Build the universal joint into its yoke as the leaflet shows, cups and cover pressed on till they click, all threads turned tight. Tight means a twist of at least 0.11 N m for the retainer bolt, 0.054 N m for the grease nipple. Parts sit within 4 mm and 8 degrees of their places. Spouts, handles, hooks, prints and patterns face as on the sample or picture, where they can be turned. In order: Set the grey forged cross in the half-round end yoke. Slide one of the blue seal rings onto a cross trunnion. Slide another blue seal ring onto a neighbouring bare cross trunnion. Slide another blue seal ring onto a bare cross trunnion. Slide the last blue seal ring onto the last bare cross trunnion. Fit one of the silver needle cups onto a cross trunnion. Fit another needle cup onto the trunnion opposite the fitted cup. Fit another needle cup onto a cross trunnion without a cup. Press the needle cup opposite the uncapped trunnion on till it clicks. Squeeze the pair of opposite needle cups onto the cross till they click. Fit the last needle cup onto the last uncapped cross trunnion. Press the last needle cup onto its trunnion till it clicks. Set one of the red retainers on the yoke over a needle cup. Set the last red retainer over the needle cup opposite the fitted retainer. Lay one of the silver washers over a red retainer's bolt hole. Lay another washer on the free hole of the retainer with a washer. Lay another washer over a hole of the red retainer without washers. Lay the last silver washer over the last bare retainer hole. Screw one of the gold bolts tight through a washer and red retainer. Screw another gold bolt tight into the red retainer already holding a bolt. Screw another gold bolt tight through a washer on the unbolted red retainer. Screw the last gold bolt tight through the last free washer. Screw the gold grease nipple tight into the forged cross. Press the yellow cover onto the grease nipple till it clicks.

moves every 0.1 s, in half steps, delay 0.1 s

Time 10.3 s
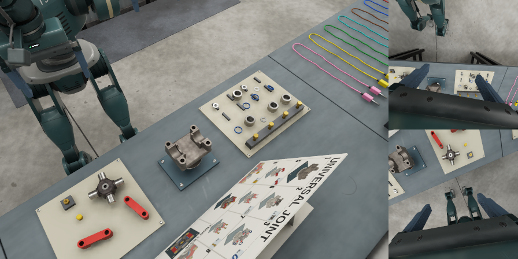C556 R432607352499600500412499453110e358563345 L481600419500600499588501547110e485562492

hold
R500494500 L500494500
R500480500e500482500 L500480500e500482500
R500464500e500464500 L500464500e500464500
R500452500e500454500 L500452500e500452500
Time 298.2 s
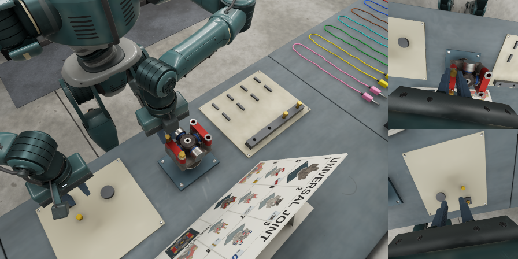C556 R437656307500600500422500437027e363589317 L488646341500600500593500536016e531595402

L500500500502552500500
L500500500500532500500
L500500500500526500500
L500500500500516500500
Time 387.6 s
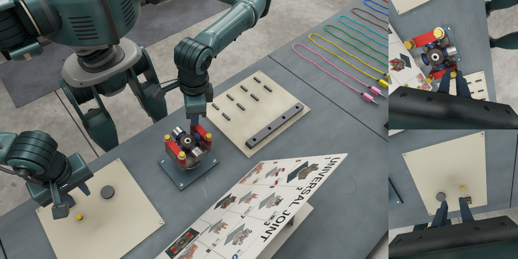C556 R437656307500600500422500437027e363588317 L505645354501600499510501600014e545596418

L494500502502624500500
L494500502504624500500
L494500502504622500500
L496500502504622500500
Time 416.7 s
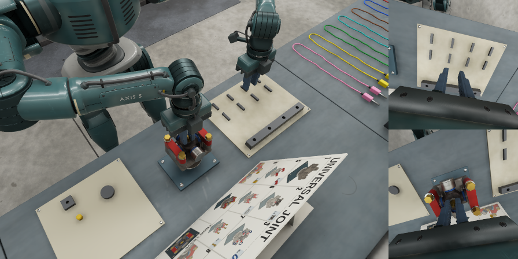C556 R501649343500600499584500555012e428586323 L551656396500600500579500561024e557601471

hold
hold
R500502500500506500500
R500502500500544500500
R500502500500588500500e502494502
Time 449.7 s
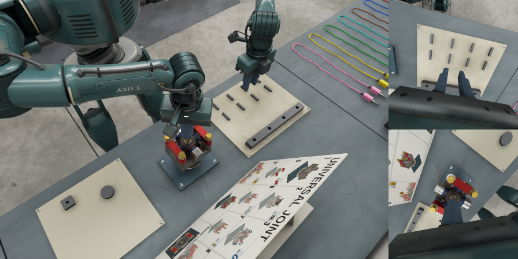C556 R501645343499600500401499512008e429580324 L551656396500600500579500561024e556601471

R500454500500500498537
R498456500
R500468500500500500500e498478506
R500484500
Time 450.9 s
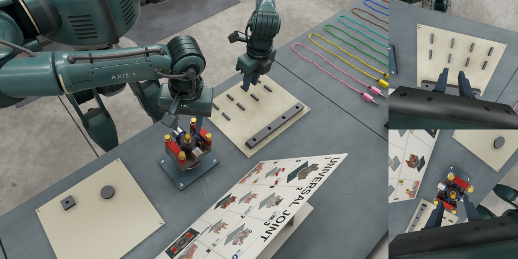C556 R501636343500600500401500512045e427575325 L551656396501600500579500561024e557601471

R461482490
R439484484
R419490479
R407496476
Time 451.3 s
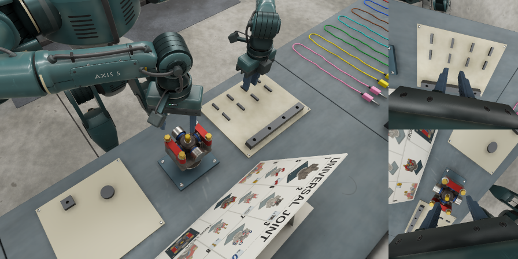C556 R493633341500600500401500512060e420573322 L551656396500600500579500561024e557601471

R401502474e405498474
R403504474e403500480
R413506479e413502487
R425506481
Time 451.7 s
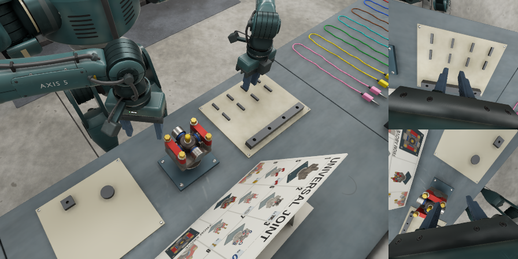C556 R471633335500600500401500512060e396573316 L551656396500600500579500561024e556601471

R447504487
R466502492
R484500497
hold
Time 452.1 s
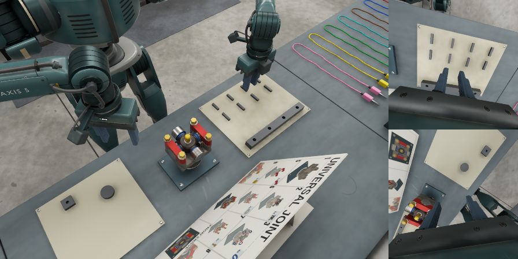C556 R461633332500600500401500512060e388574315 L551656396500600500579500561024e556601471

hold
hold
hold
hold
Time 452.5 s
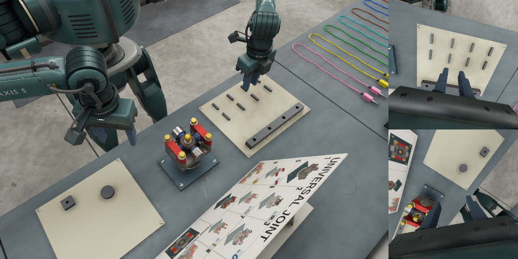C556 R461633332500600500401500512060e388574315 L551656396500600500579500561024e557601471

hold
hold
hold
hold
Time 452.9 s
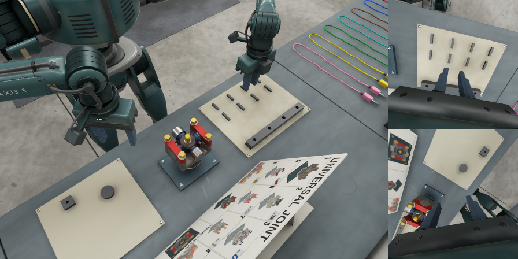C556 R461633332500600500401500512060e388574315 L551656396501600500579500561024e557601471

done
